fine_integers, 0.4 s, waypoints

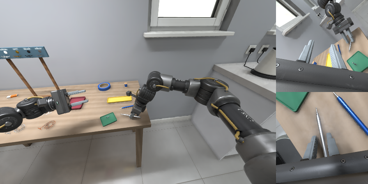R 577 -39 20, 15 40 -90, 93 -36 0, 24. L 569 196 203, 25 -97 0, -46 -12 -88, 40. Camera 137 -13 515, 80 -12 -58, -15 -99 0
57722,-3865,1991,-23445,-16144,-5279,2362,56875,19597,20278,7674,-19590,20962,4038

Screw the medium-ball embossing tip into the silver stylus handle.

57317,-5046,8443,-23476,-16163,-5245,2964,56860,19612,20282,7674,-19591,20963,4038
